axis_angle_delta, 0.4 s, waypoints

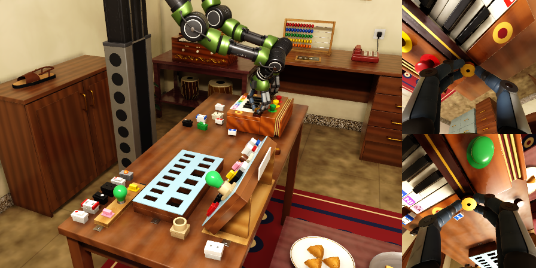R 545 -64 919, 0 -1 -100, 88 -47 0, 18, tips 0 -19 145, 12 16 146, -12 14 146. L 555 174 920, 0 -1 -100, -61 79 -1, 17, tips 0 17 145, 12 -16 146, -12 -17 146. Base. Camera 813 -1469 1511, -32 83 -45, 94 35 0

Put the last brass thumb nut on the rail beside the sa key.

right position: -0.1 0.1 -0.1; rotation: 0.01 -0.01 -1.00 56.7; gripper: 0.3; thumb: 0.0 1.4 -0.5; index: 0.0 -1.2 -0.4; middle: 0.0 -0.9 -0.3
left position: 0.2 0.2 -0.2; rotation: 0.01 -0.01 -1.00 56.9; gripper: 0.2; thumb: 0.0 -1.3 -0.4; index: 0.0 1.0 -0.4; middle: 0.0 1.0 -0.3
base: 0.0 0.0 0.0
